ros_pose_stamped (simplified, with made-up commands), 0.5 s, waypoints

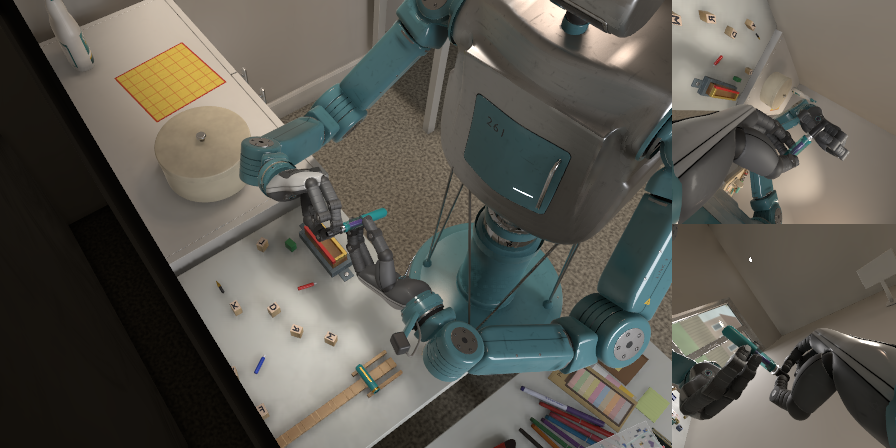R 547 -38 310, 28 92 -27, -11 31 94, 0, tips 18 35 105, 19 56 107, 7 43 66. L 491 -32 293, -29 -70 66, -10 71 70, 8, tips 17 -36 124, 25 -59 125, 7 -59 125. Base. Camera 833 294 1020, -36 -41 -84, -73 68 -2
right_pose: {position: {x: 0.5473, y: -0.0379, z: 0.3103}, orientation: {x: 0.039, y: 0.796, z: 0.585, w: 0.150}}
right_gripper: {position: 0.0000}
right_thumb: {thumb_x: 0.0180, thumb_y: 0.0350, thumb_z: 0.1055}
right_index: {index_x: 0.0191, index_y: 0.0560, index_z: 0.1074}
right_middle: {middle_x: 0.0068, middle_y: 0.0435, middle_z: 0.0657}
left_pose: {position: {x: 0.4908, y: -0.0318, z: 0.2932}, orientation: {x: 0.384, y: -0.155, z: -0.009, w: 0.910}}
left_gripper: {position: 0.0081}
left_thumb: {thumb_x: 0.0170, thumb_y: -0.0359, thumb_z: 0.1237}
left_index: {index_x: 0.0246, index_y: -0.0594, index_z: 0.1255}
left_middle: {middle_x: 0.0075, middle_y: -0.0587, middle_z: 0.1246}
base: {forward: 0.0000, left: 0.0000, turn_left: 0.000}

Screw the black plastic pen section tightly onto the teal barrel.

right_pose: {position: {x: 0.5468, y: -0.0397, z: 0.3056}, orientation: {x: 0.075, y: 0.936, z: 0.304, w: 0.162}}
right_gripper: {position: 0.0003}
right_thumb: {thumb_x: 0.0188, thumb_y: 0.0399, thumb_z: 0.1035}
right_index: {index_x: 0.0197, index_y: 0.0519, index_z: 0.1053}
right_middle: {middle_x: 0.0068, middle_y: 0.0445, middle_z: 0.0627}
left_pose: {position: {x: 0.4895, y: -0.0307, z: 0.2972}, orientation: {x: 0.651, y: -0.157, z: 0.028, w: 0.742}}
left_gripper: {position: 0.0000}
left_thumb: {thumb_x: 0.0205, thumb_y: -0.0638, thumb_z: 0.1108}
left_index: {index_x: 0.0212, index_y: -0.0441, index_z: 0.1194}
left_middle: {middle_x: 0.0057, middle_y: -0.0452, middle_z: 0.1177}
